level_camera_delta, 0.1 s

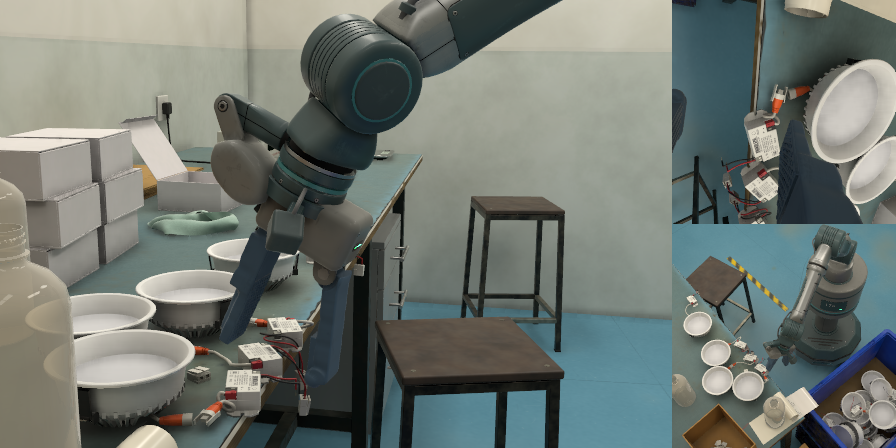R -81 233 630, -40 90 15, -84 -43 33, 72. Camera 325, 0 21 98, 100 -1 0

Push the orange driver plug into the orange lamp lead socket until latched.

R476501500503502507469
